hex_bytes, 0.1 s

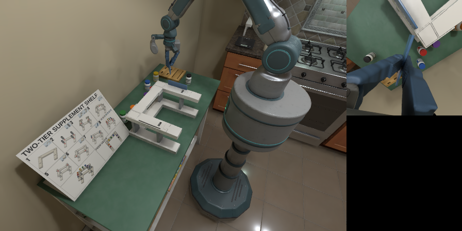R -4 598 1003, -1 100 1, -99 -1 -16, 4. Base. Camera 844, 3 72 69, 100 -4 0

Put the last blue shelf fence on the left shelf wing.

90B8887E97FE803762FFF800800800
